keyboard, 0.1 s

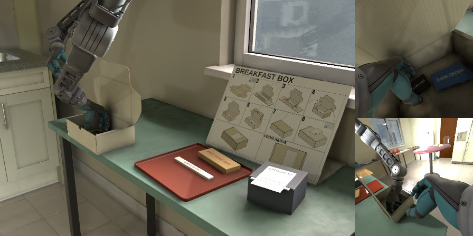R -433 325 1445, 63 72 -30, -42 -1 -91, 37, tips 15 21 125, 24 72 125, 6 72 125, -10 40 66. L -305 508 1297, 0 100 2, -62 2 -78, 63, tips 15 -8 124, 21 -85 125, 4 -86 125, -13 -86 122. Base. Camera 1330, 0 33 94, 100 0 0

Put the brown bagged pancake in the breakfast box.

R> x1 L> d1 r7 s1
